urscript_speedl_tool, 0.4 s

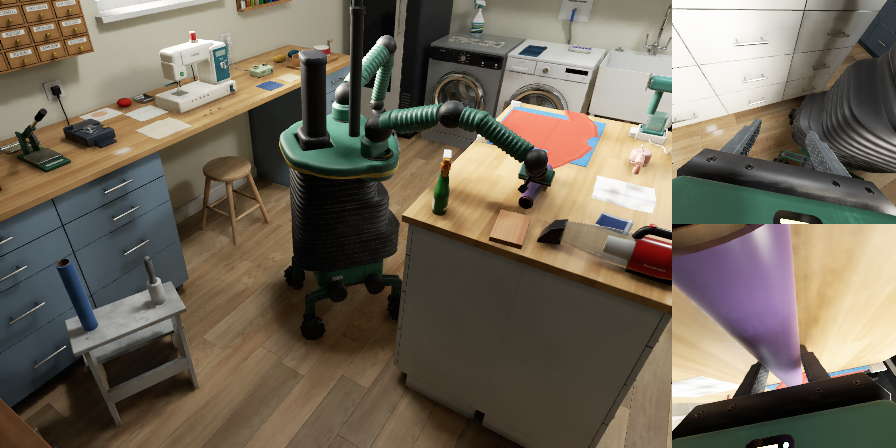R 747 864 1504, 39 70 60, -84 0 55, 49. L 282 1049 2155, 27 75 -60, -91 0 -42, 76. Base. Camera 1785, 0 57 82, 100 0 0

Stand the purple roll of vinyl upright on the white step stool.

speedl(in_tool([-0.050, 0.000, -0.053, 0.01, -0.01, 0.02]), a=5) # right
rq_move(163) # right
speedl(in_tool([0.000, 0.000, 0.000, 0.00, 0.00, 0.00]), a=5) # left
rq_move(79) # left
set_base([0.000, 0.000, 0.000])
